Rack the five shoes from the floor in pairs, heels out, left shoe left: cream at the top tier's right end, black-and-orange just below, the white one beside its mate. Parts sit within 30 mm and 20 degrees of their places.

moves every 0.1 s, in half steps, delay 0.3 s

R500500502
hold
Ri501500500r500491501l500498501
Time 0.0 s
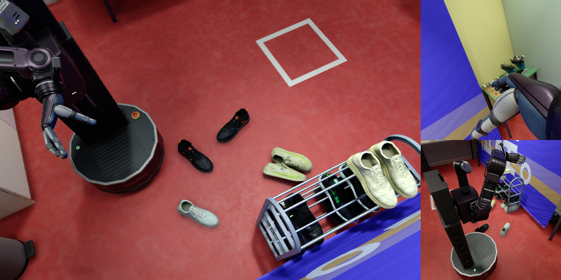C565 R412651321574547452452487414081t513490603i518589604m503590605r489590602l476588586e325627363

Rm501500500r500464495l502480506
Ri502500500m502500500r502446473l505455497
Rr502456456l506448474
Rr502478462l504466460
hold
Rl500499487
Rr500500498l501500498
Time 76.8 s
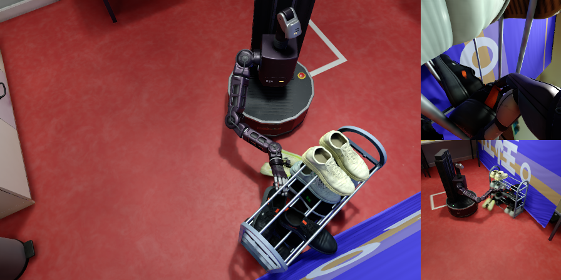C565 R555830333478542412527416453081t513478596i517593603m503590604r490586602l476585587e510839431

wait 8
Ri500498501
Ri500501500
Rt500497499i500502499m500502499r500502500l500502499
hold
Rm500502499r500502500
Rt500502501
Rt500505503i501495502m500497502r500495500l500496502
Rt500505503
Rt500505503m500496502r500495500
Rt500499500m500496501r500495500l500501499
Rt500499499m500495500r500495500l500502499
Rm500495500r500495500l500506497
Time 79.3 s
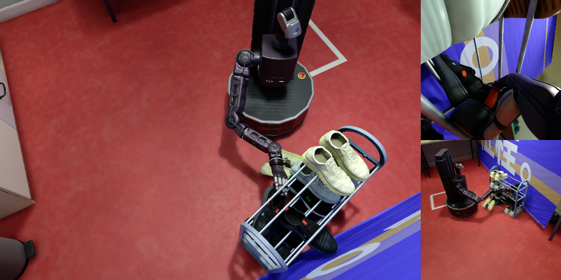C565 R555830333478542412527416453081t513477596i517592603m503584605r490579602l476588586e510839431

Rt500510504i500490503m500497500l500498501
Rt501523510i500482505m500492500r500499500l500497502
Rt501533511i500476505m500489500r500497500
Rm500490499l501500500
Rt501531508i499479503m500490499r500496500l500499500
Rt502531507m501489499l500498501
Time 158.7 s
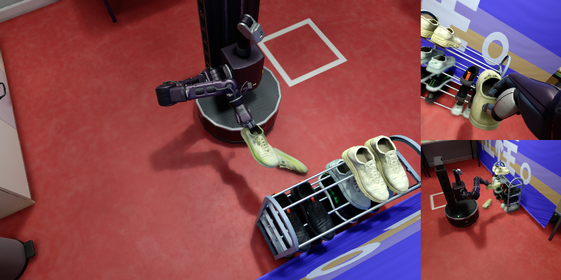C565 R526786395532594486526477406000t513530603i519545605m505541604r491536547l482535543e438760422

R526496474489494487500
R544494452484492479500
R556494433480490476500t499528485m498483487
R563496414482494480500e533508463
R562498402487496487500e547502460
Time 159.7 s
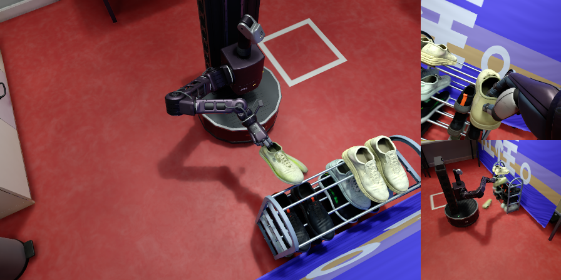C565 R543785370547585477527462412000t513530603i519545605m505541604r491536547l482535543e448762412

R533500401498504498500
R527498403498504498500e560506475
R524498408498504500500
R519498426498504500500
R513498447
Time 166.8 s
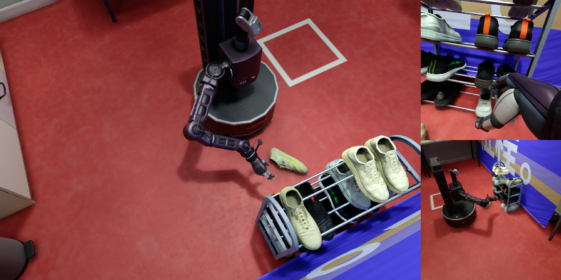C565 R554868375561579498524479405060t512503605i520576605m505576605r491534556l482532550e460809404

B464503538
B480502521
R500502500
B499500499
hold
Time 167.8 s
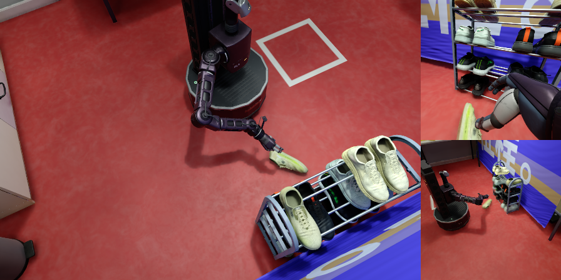C565 R566868407560579509540479411060t512503605i520576605m505576605r491534556l482532550e469809421

R495588512506498499500
R495602512508498499500e514566517
R493608513508498499500e514572521
R493610513508498499500e509584531
R493610513508500499500e504594542
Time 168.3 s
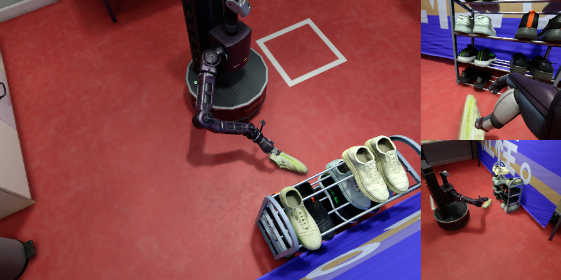C565 R565882409561579512541482410060t512503605i520576605m505576605r491534556l482532550e470818422

R493604513508500497500e500596550
R493592513508500497500e503588554
R493572509506500499500e502568546
R495550507504500500500e503548536
R498528502e502530522
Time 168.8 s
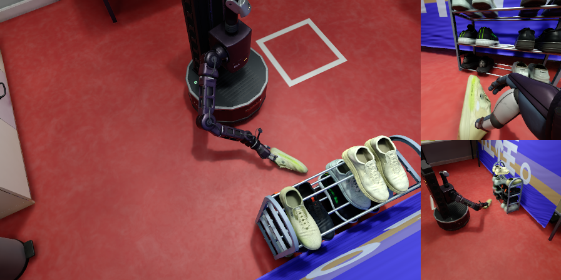C565 R563908412561577518542488410060t512503605i520576605m505576605r491534556l482532550e472837430

R500514502e501518514
Re501508506
hold
hold
hold
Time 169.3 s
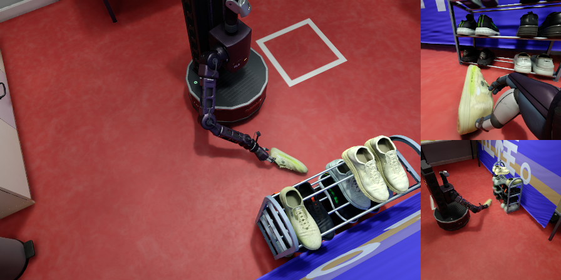C565 R562917413562576521542491410060t512503605i520576605m505576605r491534556l482532550e473848438

hold
hold
R500498498
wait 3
R500522496
R501546492500498500500
R506564495
R514566501502498502500
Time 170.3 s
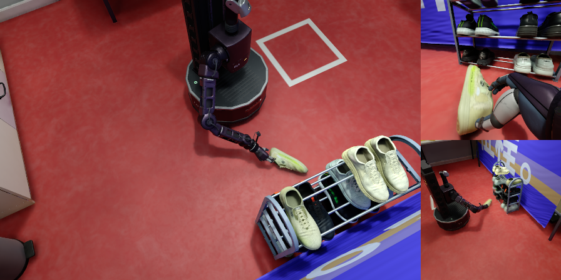C565 R563917413562576520542490410060t512503605i520576605m505576605r491534556l482532550e473848438

R526562518502496504500i499495501
R536540523500496504500i499494501
R535504533494490505500i499494501
R531476537490486505500i499498500
R523458538485482507500
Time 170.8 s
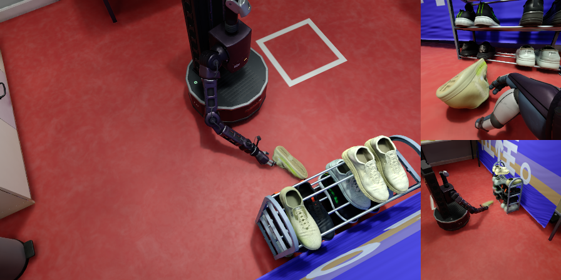C565 R565929411561576521543491410062t512503605i520579605m505576605r491534556l482532550e480859449

R518458539483484512500i500501500
R515464537483484514500i501502500
R515470535483486516500
R515478531481488516500e525460466
R514486525479490516500i500501500
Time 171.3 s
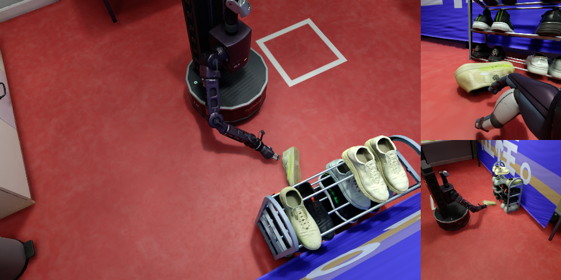C565 R571924420556581520552485416059t512503605i519573606m505576605r491534556l482532550e482854442

R512492523479490516500
R512494521479492516500
R512494521479492516500
R516492523479492516500t500505500i500495500m500494500
R522484526479492516500t500511500i500489500m500488500
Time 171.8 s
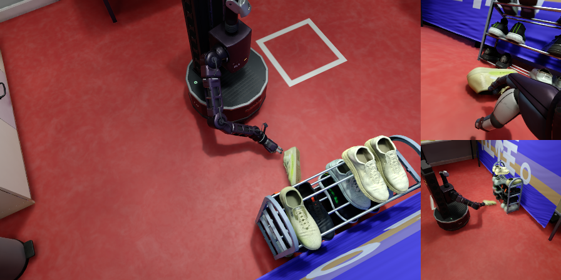C565 R574920426544589511562479424060t512503605i520575606m505576605r491534556l482532550e487845435

R529474530477494516500t500511500e548478494
R541458536473496516500t500505500i500499500m500498500
R550446540471496517500t501517497i499493499m500492498r500500498l501501498
R545448536477498514500t500502499i500497499m500497499r501500500l501500500
R535460527483498512500t501514497i499489498m500490498r500500498l500500499
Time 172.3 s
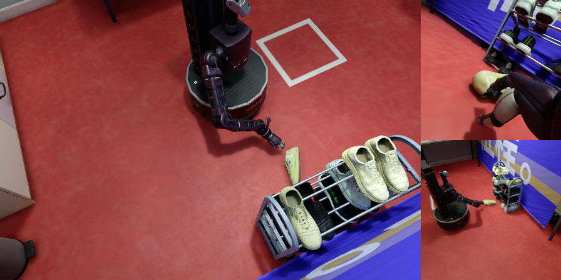C565 R578918431532595498569476432042t512512605i520566606m505566606r491534556l482532550e495842434

R520476516t500494501i500501500m500502501r500500501l500500501
R511488509494498503500
R504496504498500500500
hold
hold
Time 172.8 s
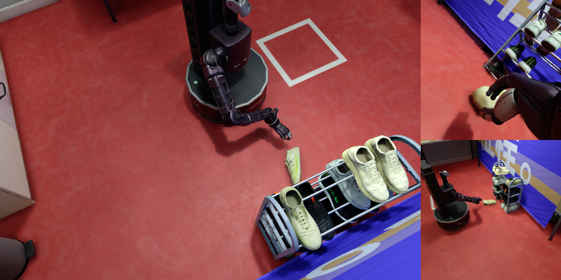C565 R586908438522596482573472438023t513523603i519559604m505559604r492534554l482533549e506838435

hold
hold
hold
hold
hold
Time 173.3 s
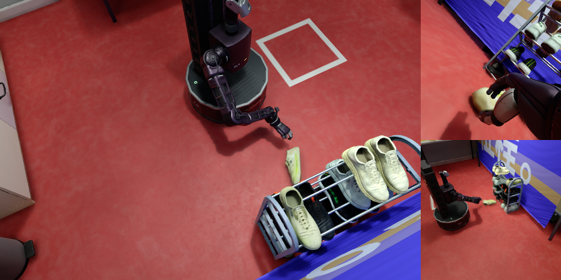C565 R587907438522596481573471438035t513516604i520563605m505564605r492534556l482533550e507838435

R483502485502506496500t500488500i500512500m500512500e485498493
R463506471505514491500e461500487
R439510451511522485500e436506484
R426512440512526481500e420508483
R420510435514528479500t500498500
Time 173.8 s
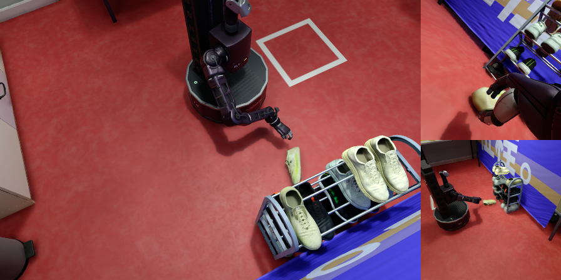C565 R586907438522596482572471437039t513514604i520566605m505566605r492534556l482533550e506838434

R424510439512528481500
R439508451511522485500
R455508464507516489500
R474504480505508493500
hold
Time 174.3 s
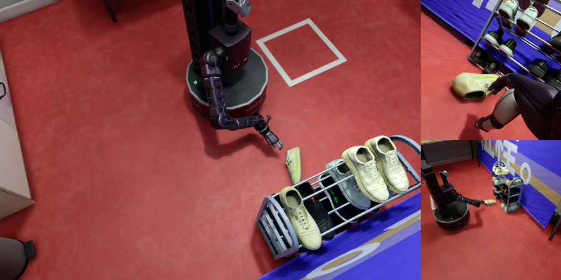C565 R570910425533593486554469421059t513503604i520575605m505575605r492534556l482533550e489839431

R498500498500502500500
hold
hold
hold
B501502500
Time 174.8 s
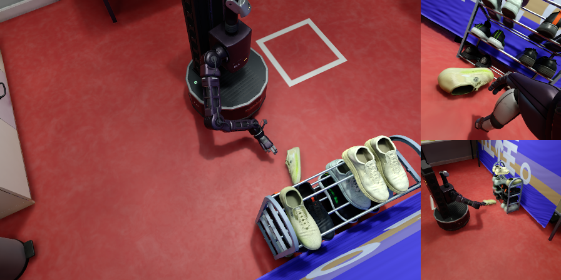C565 R564911420536592487546470416060t513503604i520575605m505575605r492534556l482533550e483840431

B502510500
B503522500
B504534500
B506544500
B507553500
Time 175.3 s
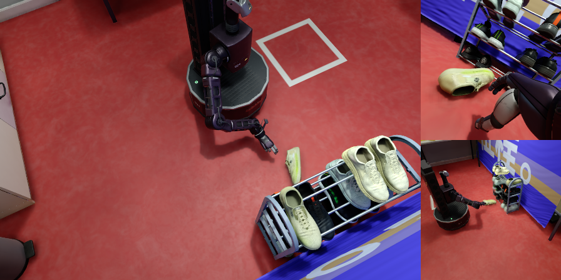C565 R566911421536592486546470416060t513503604i520575605m505575605r492534556l482533550e484840432

B508560500
B508564500
B509568499
B509569499
B509568500
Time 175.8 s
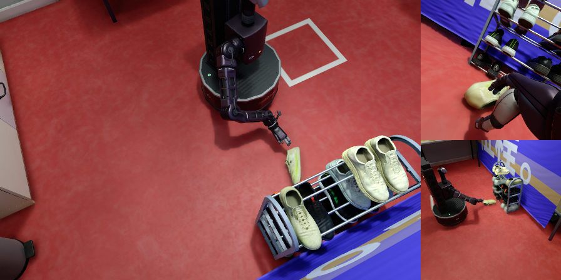C565 R588911435536592486546470416060t513503604i520575605m505575605r492534556l482533550e504840444

B509565500
B508558500
B507551500
B505542500
B504531500
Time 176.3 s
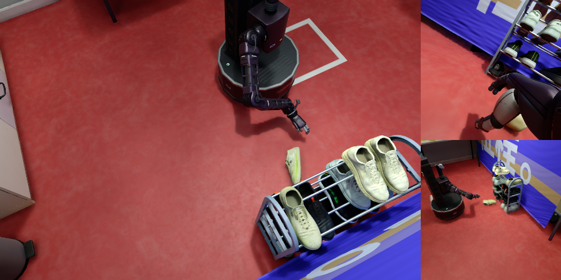C565 R618911453536592486545470416060t513503604i520575605m505575605r492534556l482533550e534840463

B503521500
hold
B501501500
R500498500 B502499500
hold
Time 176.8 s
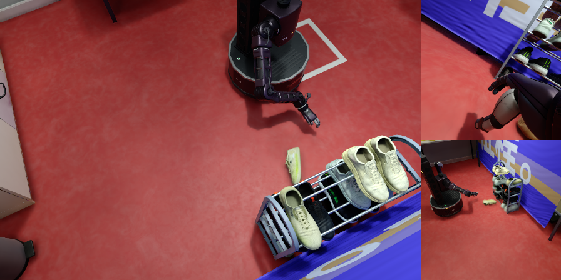C565 R633911462536592486546470416060t513503604i520575605m505575605r492534556l482533550e551840473

hold
hold
R485502487502506496500
R465504473505512491500
R444508455511520487500
R433508444513524483500e444496501
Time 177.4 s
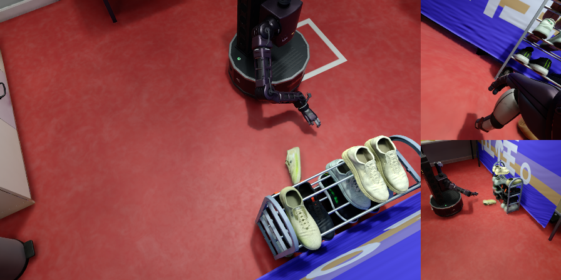C565 R633911462536592486546470416060t513503604i520575605m505575605r492534556l482533550e552840473

R422510437514528479500e440494503
R418512433514530479500e440494505
R414512431514532479500e443496509
R416512433514532479500e445498513
R416510433514532477500e447504519
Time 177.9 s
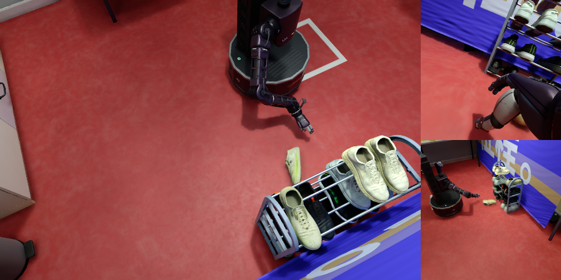C565 R621912451544589487529473408060t513503604i520575605m505575605r492534556l482533550e541840473

R418512433514530479500e448514527
R420512437514528481500e453518530
R427510442513526483500e461520532
R446506457509522485500e474518524
R461504469505516490500e484516520
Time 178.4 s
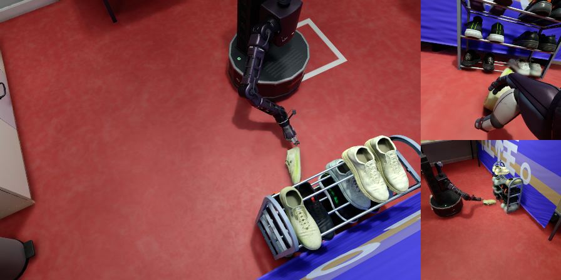C565 R602915435556581485500482402060t513503604i520575605m505575605r492534556l482533550e528840477

R478502482503508494500e491512513
R489500491502504498500e495508510
hold
R500500500
hold
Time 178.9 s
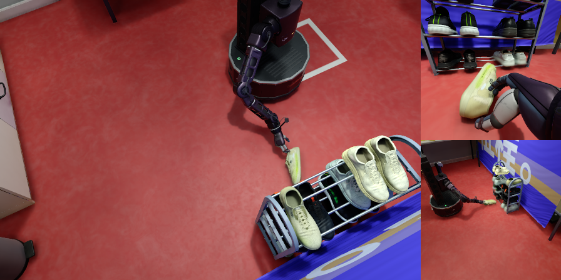C565 R589917425562576482483490402060t513503604i520575605m505575605r492534556l482533550e522844482

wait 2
R500522496
R499546494e526544526
R503564492e542564540
R511570493e558570547
R528572494e576564539
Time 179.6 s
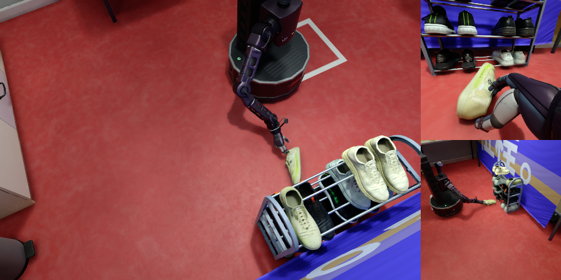C565 R589918425562576482483491402060t513503604i520575605m505575605r492534556l482533550e522845483

R544564496506500501500e585550527
R554518495502502504500i497493502e556518503
R550474496497504508500i499498501e522490482
R550456498495504516500e509476471
R550458500496506522500i501500500e515476469
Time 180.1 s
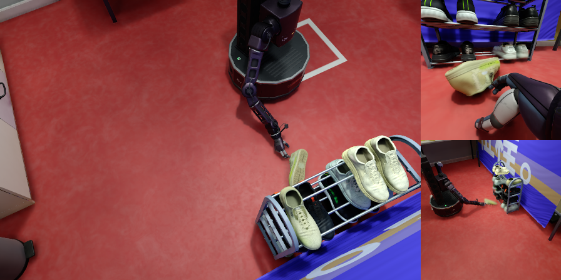C565 R593931422562576480482490402061t513503604i520577605m505576605r492534556l482533550e535859492

R548464500496506526500
R544470500498504526500
R536480499498502526500
R530488497498502526500
R528492498498500526500
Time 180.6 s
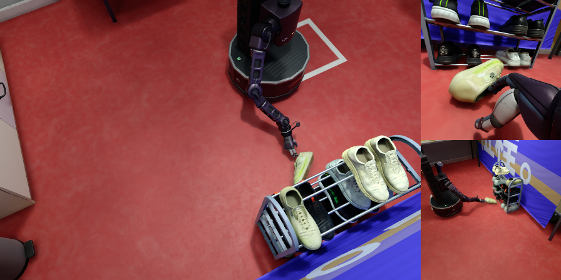C565 R604924421551582475480484403060t513503604i520575606m505576605r492534556l482533550e540856487

R528494498498500526500i500501499
R528494498498502526500
R528492498498502526500t500506500i500496500m500494500
R536480493499504528500t500502500i500499500m500497500
R543466486499506528500t500512500i500493500m500495499r500500499l500500499
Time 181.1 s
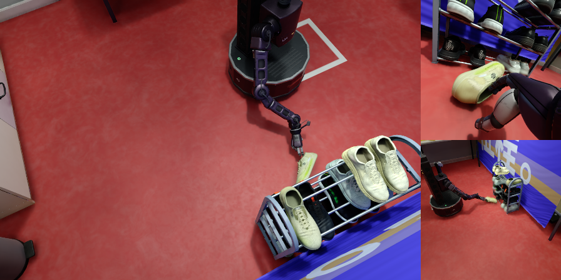C565 R611921421532591474482479404060t513503604i520575606m505576605r492534556l482533550e549854484

R555450481499510530500t501525497i499487499m500489498r500500497l500500498
R556442479499512530500t503537491i499480498m499482496l501500498
R551446481498512524500t504536487i499479496m499480495l501500498
R537458487500508518500t499488502i501502501m500501502r500500502l500500502
R521474492499504510500r500500502l500500502
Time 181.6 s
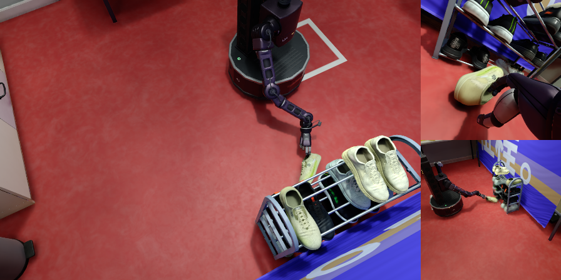C565 R619916418510595472484474405041t513515604i520568605m505569604r492534555l482533549e565851483

R512486495499502506500
Rr500500501
hold
R500498502m500501500
hold
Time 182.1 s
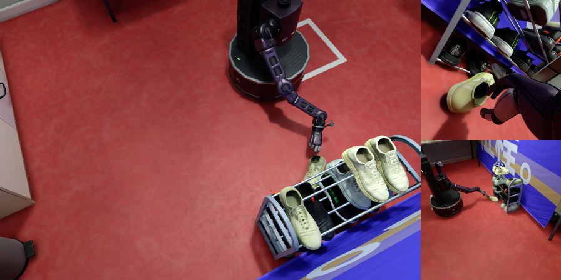C565 R627907416495596471482471406031t513519604i520562605m505562605r492534555l482533550e580845484

hold
hold
R501498510500494500500
R500498522500488500500
R499500538500480500500e438514485
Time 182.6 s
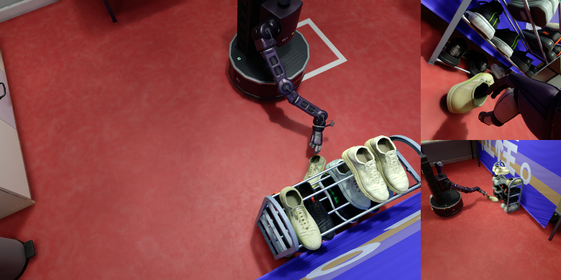C565 R627907416495596471482471406036t512515604i520563605m505564605r492533555l482533550e580845484

R500500546500474500500
R500500550500472500500
R500498548500474500500
R501498538500478500500
R501500528502484500500
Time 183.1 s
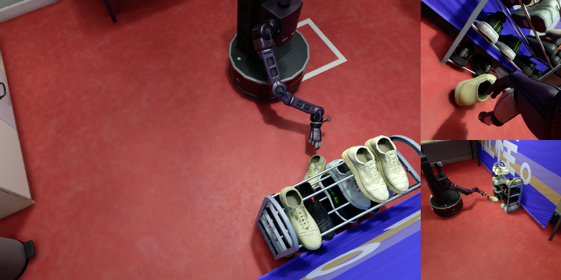C565 R627907422499596471495470405036t512515604i520563605m505564605r492533555l482533550e571847482

R499500514
R501498508500496500500
R500498502
hold
hold
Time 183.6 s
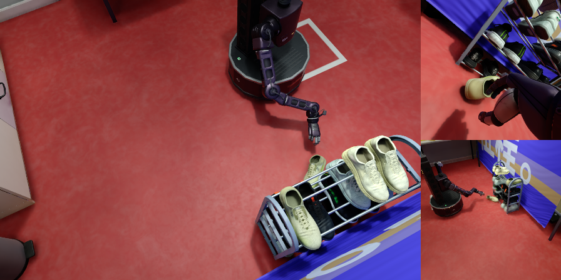C565 R627907430503596471508471405036t512515604i520563605m505564605r492533555l482533550e562849481

B501502498
B505508493
B511516485
B517526476
B523534467
B528542460
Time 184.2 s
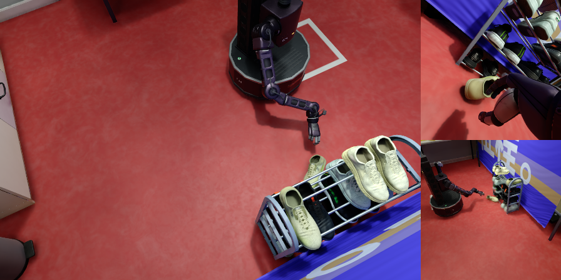C565 R627907430503596471508471405036t512515604i520563605m505564605r492533555l482533550e562849481

B532547455
B535552451
B538555447
B541558444
B542559443
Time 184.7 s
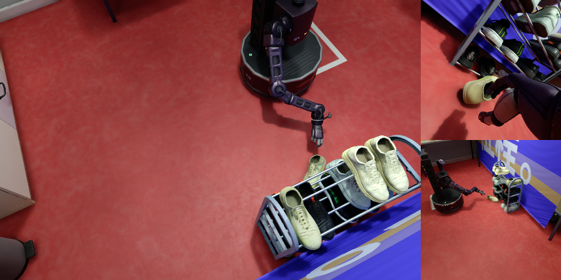C565 R631907425499596471496471404036t512515604i520563605m505564605r492533555l482533550e572849484

B541559444
B538556446
B537554448
B534549453
B530543458
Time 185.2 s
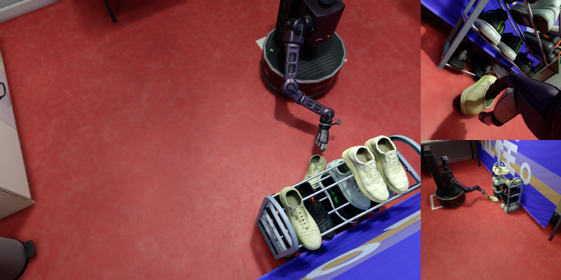C565 R636907417493596472478471407036t512515604i520563605m505564605r492533555l482533550e590849487

B524536466
B519528473
B513520481
B507511490
hold
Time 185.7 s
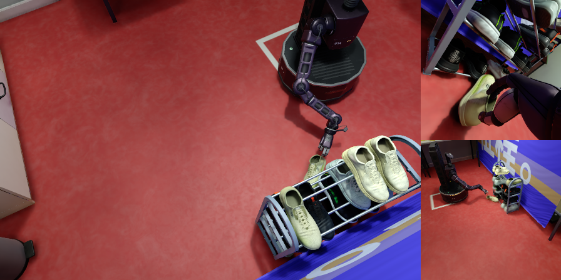C565 R638907410489596473463471412036t512515604i520563605m505564605r492533555l482533550e604849486

B501500500
hold
hold
hold
R494498503495500494500
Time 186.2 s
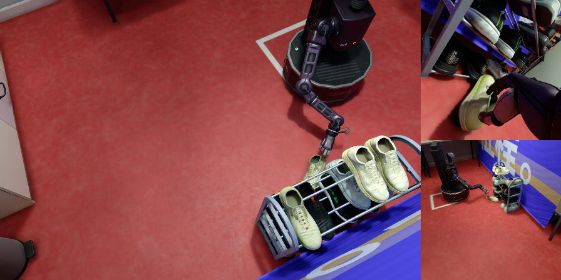C565 R639907408488596473460471413036t512515604i520563605m505564605r492533555l482533550e608849486

R486500505493502489500
R475500508488502481500
R471500509486502475500
R465502509483504471500
R465502509481504470500
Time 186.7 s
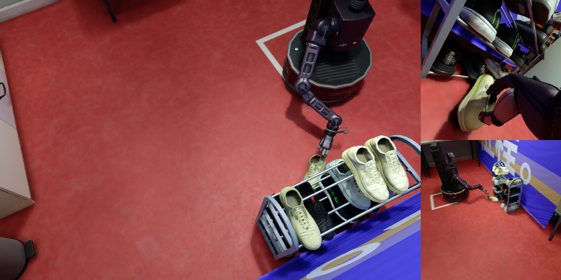C565 R637907409492595471458470414036t512515604i520563605m505564605r492533555l482533550e606850487

R463502511481504468500
R465502511481504468500
R467502511481504472500
R471504511484502475500
R477502508488502481500
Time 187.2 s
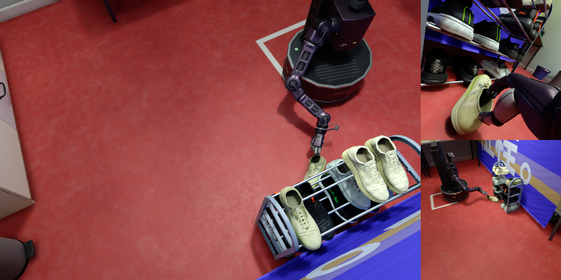C565 R630908411514590458448470420036t512515604i520563605m505564605r492533555l482533550e595851494

R484502503491502485500
R492500503
R496500500498500496500
hold
hold
